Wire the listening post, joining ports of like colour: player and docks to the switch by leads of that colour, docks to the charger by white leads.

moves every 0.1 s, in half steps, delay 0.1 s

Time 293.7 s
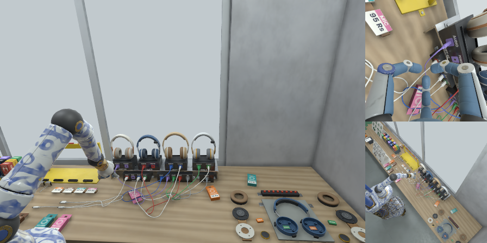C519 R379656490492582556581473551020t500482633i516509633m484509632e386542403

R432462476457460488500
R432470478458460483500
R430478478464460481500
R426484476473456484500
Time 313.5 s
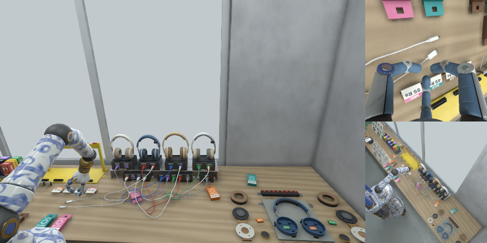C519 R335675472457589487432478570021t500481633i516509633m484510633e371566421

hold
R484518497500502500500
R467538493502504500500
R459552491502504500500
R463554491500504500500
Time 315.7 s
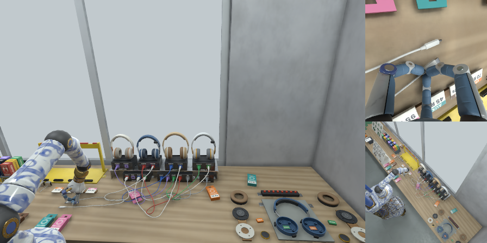C519 R326689471457589489435477572005t500488630i507504628m492506630e367574424

R498490500t500504499i495498498
R498482500t500505498
R502476500t500503498i496499498m502497498
R502474500i496498498m502497499
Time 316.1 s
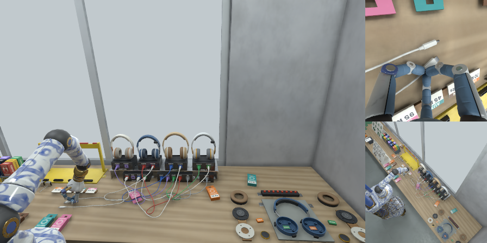C519 R326686471457589488435477572003t500488631i507504630m493506630e367573424

R500472500t500502499i499500501m502498500
R498466500i500501501m501498500
R500466500t500502500i499500500m503498498
R500478500m503498498
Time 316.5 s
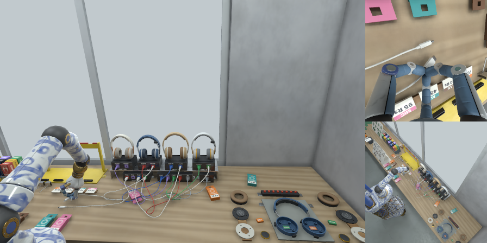C519 R326680471457589489435477572002t500489631i506503630m492505631e367569422

Ri499500500
Rt500502499i499499500
Rt500503499i498499499m504497497
R500496500i497498499m505496497
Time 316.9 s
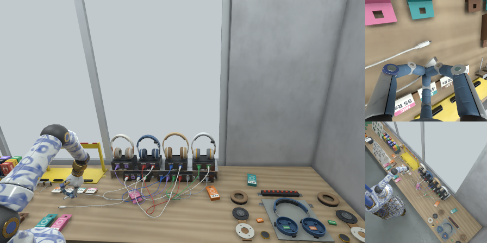C519 R326679471457589488435477572002t500490631i506503630m492505632e367567422

R504476498i497499499
R508452497500502500500
R521426492500514500500m505497497
R537412489500530498500
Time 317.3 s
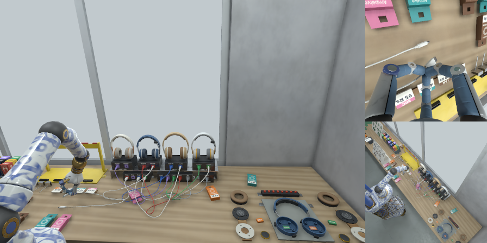C519 R327672470456589489436477573001t500490632i505503630m492505632e368563420

R559406489501544494500t500503498i498499499
R571410490501554492500t500504498i497499498
R584420493499562492500i496498498m506496496
R590428494497566492500t500505497i496498497m506496495e500432434
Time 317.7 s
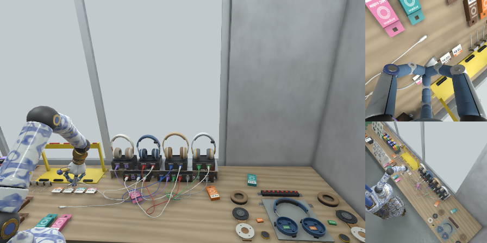C519 R342652468460591507468479592001t500490632i505503631m492505633e372541404

R594440498495568492500m507495495e493446442
R595452502495570492500
R591466506500566498500
R587476509506562503500
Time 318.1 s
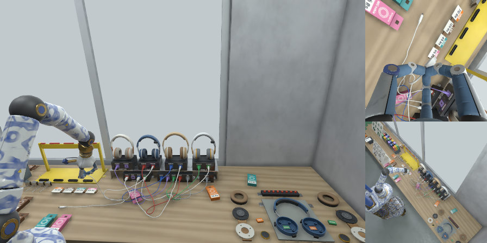C519 R362642468470593522515481597001t500490632i505503631m492505633e372531394

R583486509513558509500
R577494512517556513500
R575502514523552514500
R574508516525550512500t500504498i497498498m506496496
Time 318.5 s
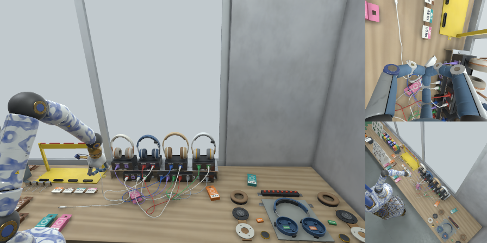C519 R376640471475588541549476583001t500490632i505503631m492505633e377529390

R561512515521542508500m505496496
R545514514514532505500m506496496e556512493
R535514515512526503500i497499498m505496496e556516493
R531516511512524503500i497499499e536514501
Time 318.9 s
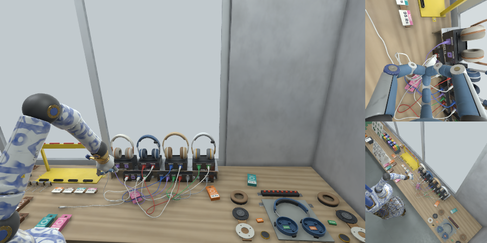C519 R389642475484580558572469563001t500490632i505503631m492505633e390530387

R535526515512528503500e484514529
R542538527516532501500e437522561
R546544540520536496500e422536577
R546558548520536494500t500505497i496498497m506496495
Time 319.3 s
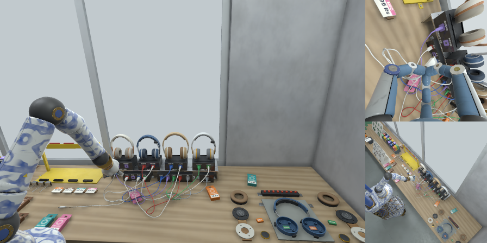C519 R396649479495574567583466544001t500490633i505503631m492505633e389534393

R543576555518532495500i495497497m507495495
R531590558514520495500e449596591
R521592554
R510584549
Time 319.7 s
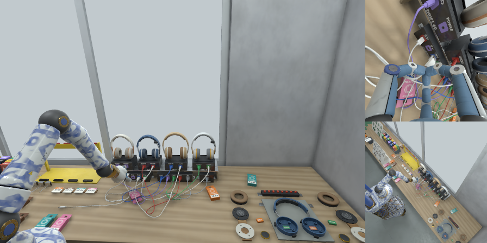C519 R405665490510567573589461524000t500490633i505503631m492505633e379549411

R506572546
R501552536
R498536528
R500518518
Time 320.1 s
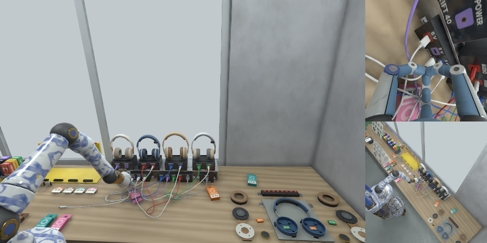C519 R406679499510567573589461523000t500490633i505503631m492505633e378565420

R499506508t500504498i497498498m506496496
hold
hold
Rt500504497
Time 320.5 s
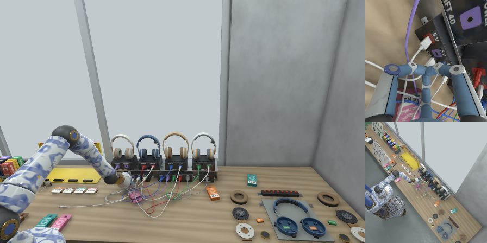C519 R406680500510567574589461523000t500490633i505503632m492505633e377568421

hold
hold
R500498502
hold
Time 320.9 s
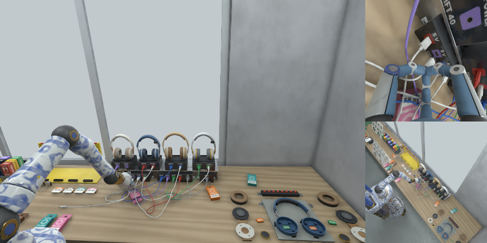C519 R406680500510567574589461523000t500490633i505503632m492505633e377568421

hold
hold
R498500502503496494500
R497500506507492489500
R495500508509492487500
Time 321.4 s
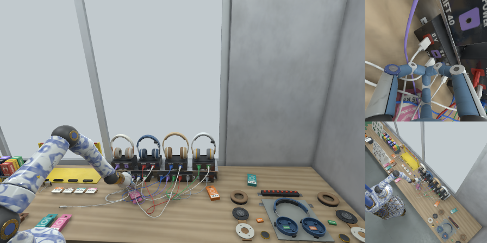C519 R406680501511566575588459524000t500490633i505503632m492505633e377569422

R497500508509492487500
R499502508
R503504508502498496500
hold
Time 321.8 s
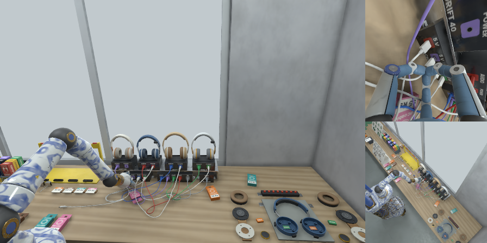C519 R406680502512561578583451526000t500490633i505503632m492505633e373572423

hold
hold
R502500502
R502502504
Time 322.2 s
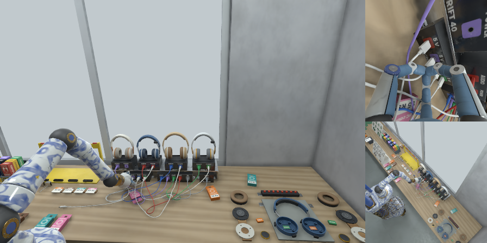C519 R406681503512561578583451526000t500490633i505503632m492505633e373572423

R502504504
R502502504
R502500506
R501498508t500505497i496498497m507496495
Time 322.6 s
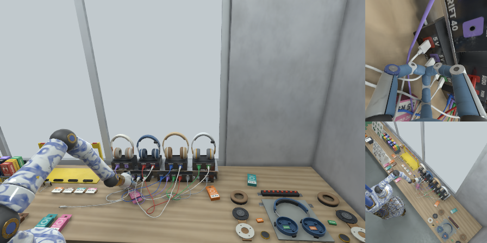C519 R406681503512561578583451526000t500490633i505503632m492505633e373573424

Ri495497496m507495494
Rt500506496m508495494
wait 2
R499498508t500510494i490495492m513492490
R499496510t500515489i484491485m519489482
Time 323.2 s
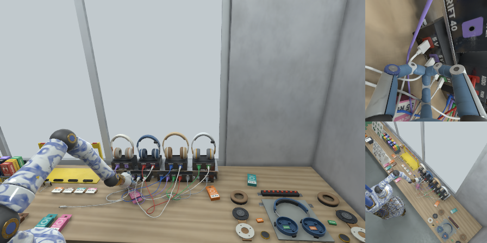C519 R406681504512561578583451526000t500490633i505503631m492505633e373573424

R499496512t500517487i481490482m522487479
R499498514i481489481
R499500516
R498500520m522487478
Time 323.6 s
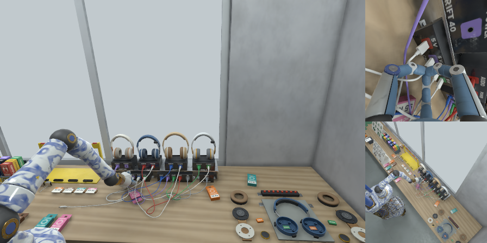C519 R406681505512561578583451526000t500491633i505502631m492505633e373573424

R500500520
R500498518
R500500520e510504501
R500498518e508504501
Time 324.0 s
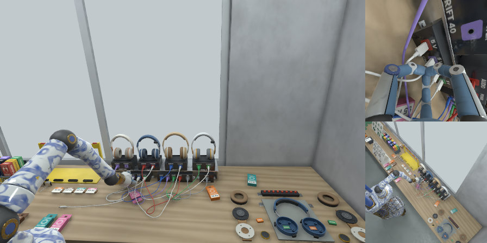C519 R406681505512562578583451526000t500490633i505502631m492505633e373574424

R501498514
R501496508
R500496504
R500498500
